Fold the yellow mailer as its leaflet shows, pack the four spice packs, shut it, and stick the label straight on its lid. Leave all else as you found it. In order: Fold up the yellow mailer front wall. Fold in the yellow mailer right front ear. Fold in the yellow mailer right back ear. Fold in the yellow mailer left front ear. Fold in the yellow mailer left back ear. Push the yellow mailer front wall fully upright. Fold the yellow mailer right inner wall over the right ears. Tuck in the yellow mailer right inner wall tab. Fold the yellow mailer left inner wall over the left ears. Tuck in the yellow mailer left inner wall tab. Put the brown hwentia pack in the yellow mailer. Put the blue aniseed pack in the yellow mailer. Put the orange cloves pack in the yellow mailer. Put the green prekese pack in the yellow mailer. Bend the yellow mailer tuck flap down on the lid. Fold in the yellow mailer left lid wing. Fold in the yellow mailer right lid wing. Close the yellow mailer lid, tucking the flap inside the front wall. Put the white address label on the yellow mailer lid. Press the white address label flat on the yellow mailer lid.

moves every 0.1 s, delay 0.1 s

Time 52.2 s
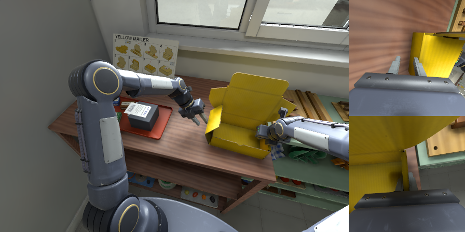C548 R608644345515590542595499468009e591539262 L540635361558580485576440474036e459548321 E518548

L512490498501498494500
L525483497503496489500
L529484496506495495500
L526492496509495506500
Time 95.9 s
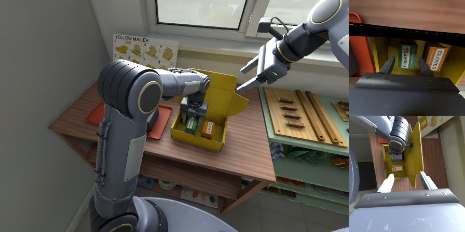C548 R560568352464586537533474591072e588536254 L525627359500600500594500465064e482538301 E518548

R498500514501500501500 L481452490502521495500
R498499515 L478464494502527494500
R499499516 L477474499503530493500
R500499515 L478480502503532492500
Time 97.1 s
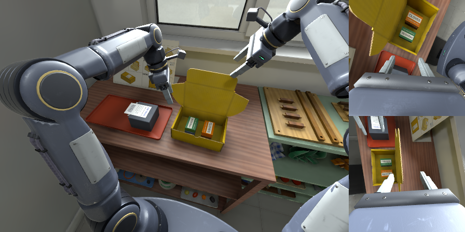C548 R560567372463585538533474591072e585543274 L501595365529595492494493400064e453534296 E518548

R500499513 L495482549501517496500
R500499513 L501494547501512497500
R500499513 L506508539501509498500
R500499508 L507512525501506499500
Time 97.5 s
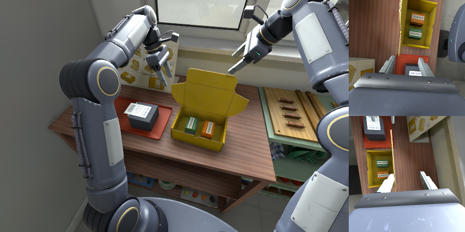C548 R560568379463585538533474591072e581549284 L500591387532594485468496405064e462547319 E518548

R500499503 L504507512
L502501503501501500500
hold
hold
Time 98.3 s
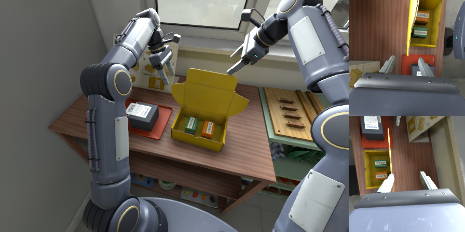C548 R559570379463585538533474591072e582549284 L501593390532594485466497406064e464550323 E518548

R494507481
R492511477
R491518474498500499500
R492526475496499500500
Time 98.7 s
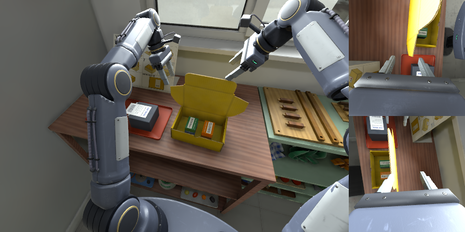C548 R556572369462585537534475591072e585542272 L501593390532594485466497406064e464550324 E518548

R493537481493499501500
R494537485492500502500
R497535490490500503500
R500534498489500504500
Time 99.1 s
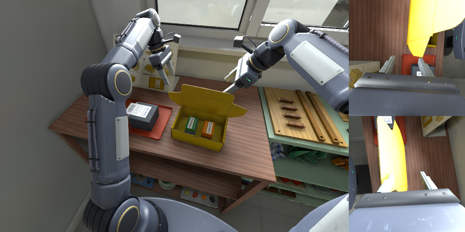C548 R553586363460587528534485593072e587541268 L501593390532594485466497406064e464551323 E518548

R503531507488500504500
R504525512489500504500
R503516509
R501505502
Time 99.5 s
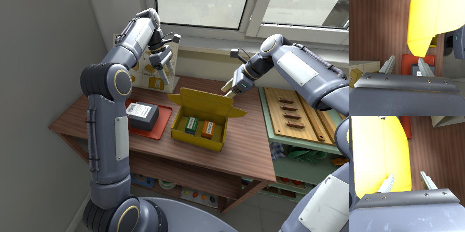C548 R554598366454588513534503594072e588548279 L501593390532594485466497406064e464550323 E518548

hold
R500499499500500500500
hold
R500500499
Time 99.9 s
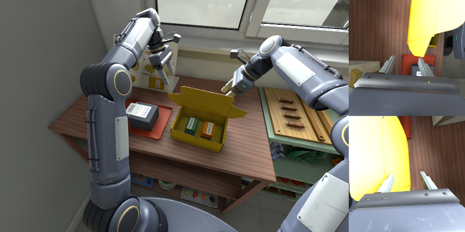C548 R555598367454588513534504594072e589549280 L501593390532594485466497406064e464550323 E518548

hold
R500497499501500499500
R501485502504500498500
R502471505507500498500
R503464506508501497500
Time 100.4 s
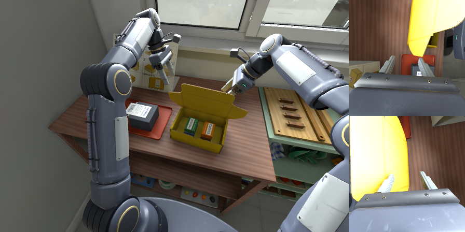C548 R555594367456588516534500594072e587548279 L501593390532594485466497406064e464550323 E518548

R504462506508501497500
R503462506509500497500
R503463506509500497500
R501465503509500497500
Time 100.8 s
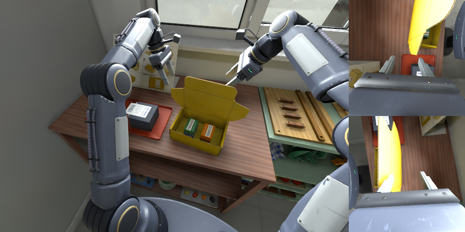C548 R556578371460587528534486593072e585545278 L501593390532594485466497406064e464550323 E518548

R500470500510500497500
R500479499508500497500
R500490499
hold
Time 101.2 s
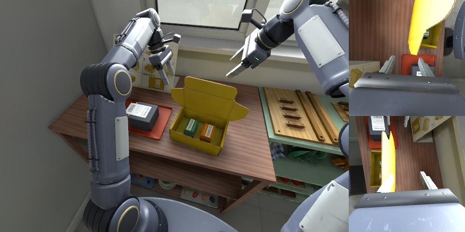C548 R556568371463585537533475591072e583543275 L501593390532594485466497406064e464550323 E518548

hold
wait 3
R500499498
hold
hold
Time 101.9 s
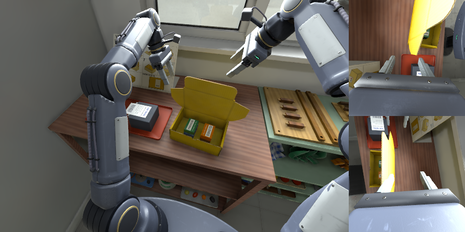C548 R557568371464585538533474591072e583543275 L501593390532594485466497406064e464550323 E518548

hold
R499501489502502500500
R496502480503504499500
R495501475504504498500
R495502477503504499500
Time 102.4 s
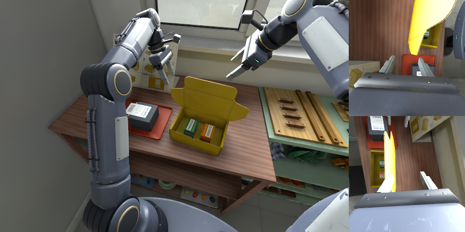C548 R555568366466585541536471589072e585538264 L501593390532594485466497406064e464550323 E518548

R498505487
R500506497500501500500
R501506501
R500504500
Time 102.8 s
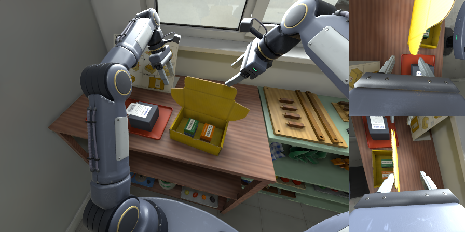C548 R555570362468584544539469587072e586537260 L501593390532594485466497406064e464550324 E518548

R500502499
hold
hold
R500499499
R500496499
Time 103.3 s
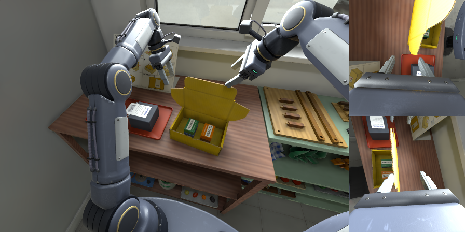C548 R555571362468584544539470587072e586537260 L501593390532594485466497406064e464550324 E518548

R501496500
R501498501
R501502501
R501504500
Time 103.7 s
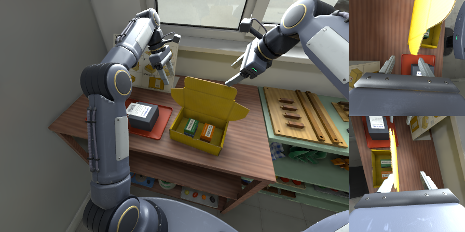C548 R555570363468584544539470587072e586537261 L501593390532594485466497406064e464550323 E518548

R500504498
R498505495
R497506492
R496507490
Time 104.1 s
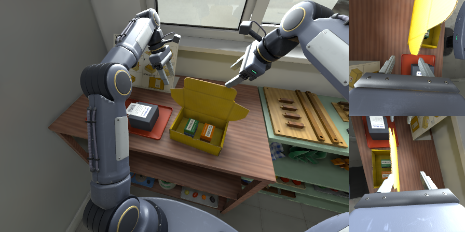C548 R554572361467584544539470587072e586536259 L501593390532594485466497406064e464550324 E518548

R496508490
R497509491
R497510493
R498511495
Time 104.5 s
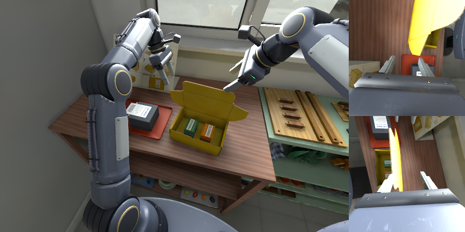C548 R553573357467584544539470587072e586536256 L501593390532594485466497406064e464551324 E518548

R499510498
R500508500
hold
R501507501
hold
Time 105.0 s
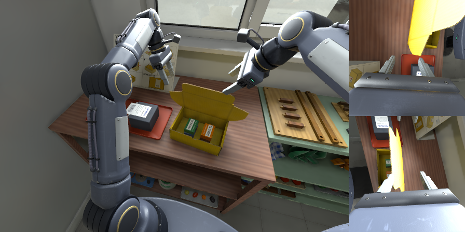C548 R552574356467584543539471587072e586535255 L501593391532594485466497406064e464551324 E518548

hold
hold
R501508502504500497500
R501510502506500496500
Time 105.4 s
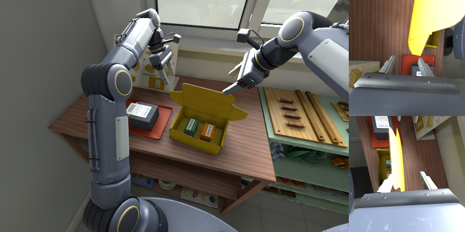C548 R552574356467584544539470587072e587535254 L501593391532594485466497406064e464551324 E518548

R501510502505500497500
hold
hold
hold
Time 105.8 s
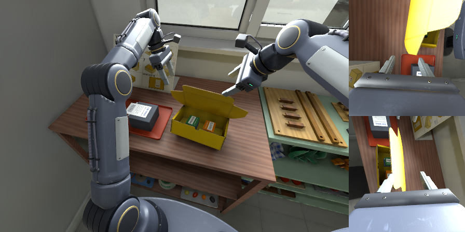C548 R552576357469582547538465586072e587535252 L501593391532594485466497406064e464551324 E518548

hold
L497501481503501499500
L494502463505502498500e480466456
L491501451506503498500
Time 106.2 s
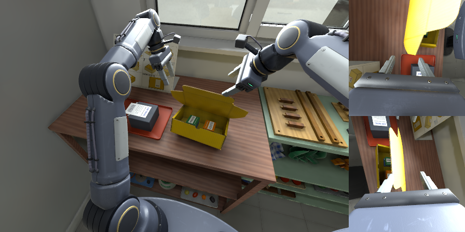C548 R552576356469582547538465586072e587535252 L500594385533594487465499406064e459543314 E518548

L491504451506503498500
L492507449507503498500
L494510448507503499500
L502520456506502499500
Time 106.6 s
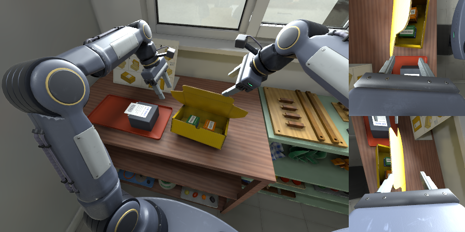C548 R552576357469582548538465586072e587535252 L496596365535593496461511408064e446534291 E518548

L511533467504501499500
L517543477503501500500
L520546484
L516536489501500500500
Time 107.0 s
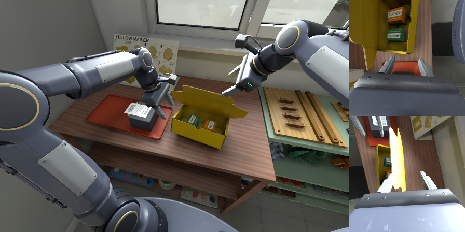C548 R552576357469582548538465585072e587535253 L500609353536593501460517410064e443533286 E518548

L507524492501500500500
L499513494
L497509494
R499501500501500499500 L496508493
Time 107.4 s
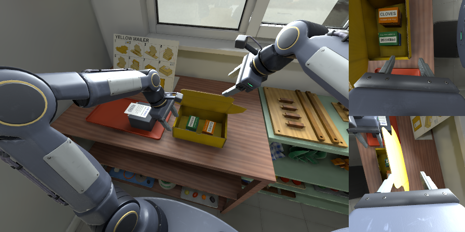C548 R552577357469582548538465585072e587535252 L504621349536593502459518410064e444533288 E518548

L496509491
L496509491
L496510491
L496510492
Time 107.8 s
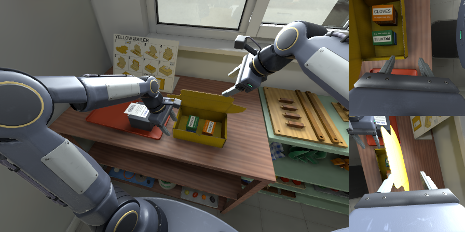C548 R552577357470582548538464585072e587535252 L502624346536593502459518410064e443533287 E518548

L497510493
L498508495
L499507497
hold
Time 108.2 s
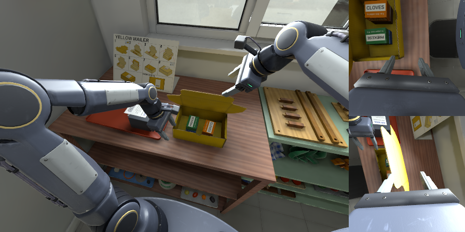C548 R552577357470582548538464585072e587535252 L501629343536593502460518410064e443533286 E518548

L500503499
hold
hold
R499498502500496500464
R498496503500491500500
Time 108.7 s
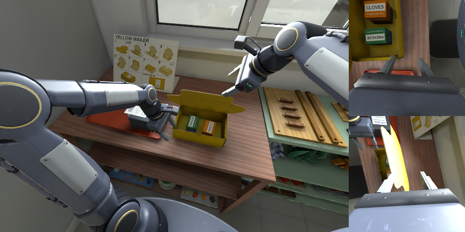C548 R552577357470582548538464585072e587535253 L501629343537593503460519410064e443533287 E518548

R498495504501489500500
R500494504501490500500
R506488506499493502500
R513484506498497505500
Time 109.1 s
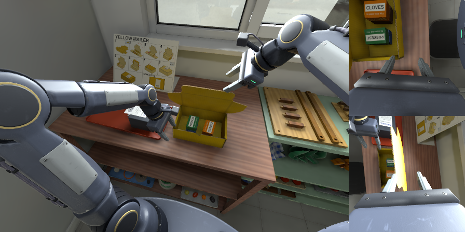C548 R552575359463582543526464590047e588536257 L501629343537593503460519410064e443533286 E518548

R519487495498498508500
R521493484498497509500
R515496485499498506500
R507498492499499503500
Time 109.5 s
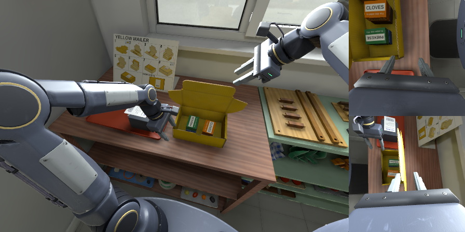C548 R559570357453579539525469592036e591538257 L501629343537593503460519410064e443533286 E518548

hold
hold
hold
hold
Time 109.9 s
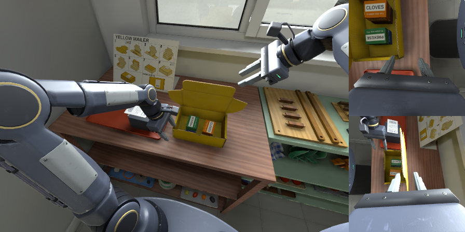C548 R561570355450578538525471592036e592538256 L501629343537593503460519410064e443533286 E518548

R490514500503500499500
R481528502505500499500
R477534508
R479531513
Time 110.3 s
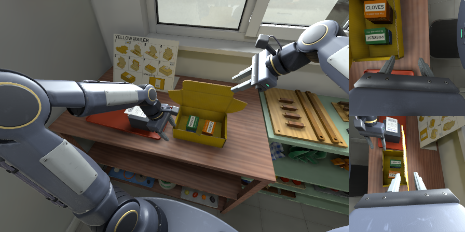C548 R555579357451577541524467591036e592538256 L501629343537593503460519410064e443533287 E518548

R487520509
R496506502
R500499499
hold
R500499499501500500464
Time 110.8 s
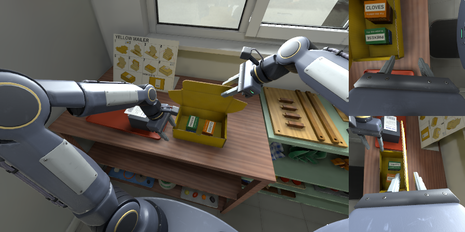C548 R552584360451577541524467591036e592538258 L501629343537593503460519410064e443533286 E518548

hold
hold
hold
hold
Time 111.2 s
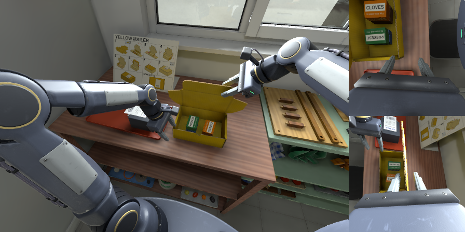C548 R552584360451577542524466591024e592538258 L501629343537593503460519410064e443533286 E518548

hold
hold
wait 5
R500499500
hold
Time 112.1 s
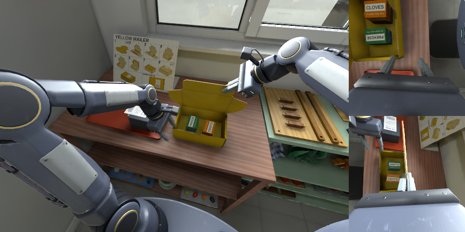C548 R552584360451577542524466591002e592538258 L501629343537593503460519410064e443533286 E518548

hold
hold
R500500503510500497500
R501500507520500494500
